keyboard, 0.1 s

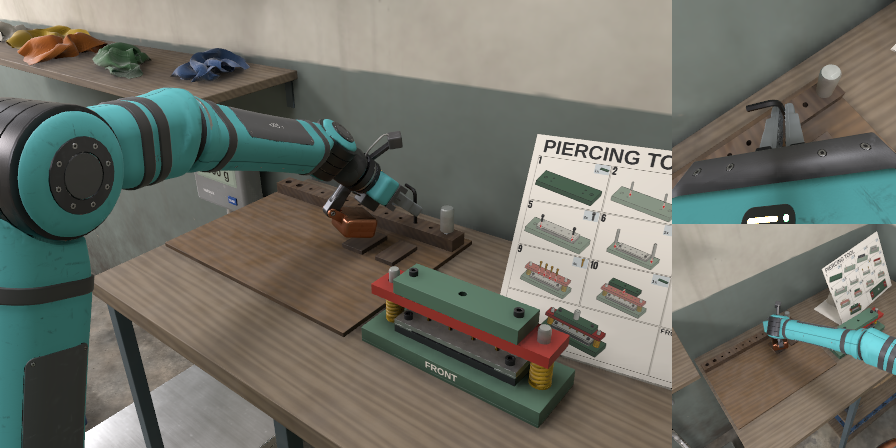R 113 506 1055, 68 67 30, 40 0 -92, 6. Base. Camera 572, -3 45 89, 100 6 0

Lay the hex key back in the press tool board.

> r8 x5
